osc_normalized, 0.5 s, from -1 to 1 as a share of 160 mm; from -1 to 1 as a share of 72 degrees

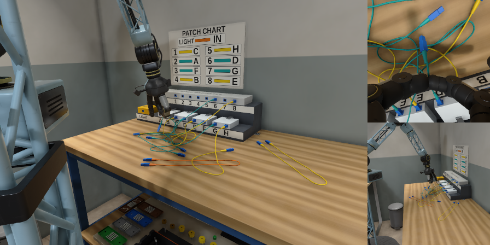R 613 -383 97, 7 -20 -98, 97 23 2, 0, tips 0 -11 159, 30 95 176, 0 7 162, -30 95 176. Base. Camera -366 -271 347, 94 -19 -28, -21 -98 -4

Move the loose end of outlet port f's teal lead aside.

[0.412, 0.446, -0.071, 0.200, 0.014, -0.204, 1.00, 0.000, 0.000, 0.000, 0.000, 0.000, 0.000, 0.000, 0.000, 0.000, 0.000, 0.000, 0.000, 0.000, 0.000, 0.000]
